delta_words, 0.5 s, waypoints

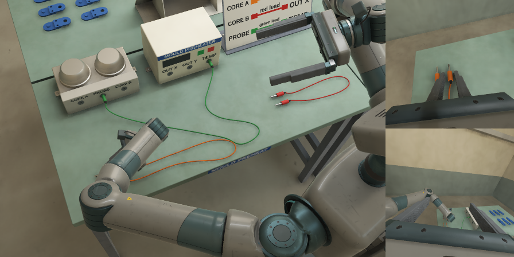R 195 684 601, -95 29 -13, -14 -1 99, 128. L -256 1251 561, -66 72 -21, -31 0 95, 30. Base. Camera 1270, 3 86 51, 100 -3 0

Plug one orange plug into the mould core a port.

R right 0 tipaway 0 L down 1 away 1 tipaway 0 close 7 B500500500
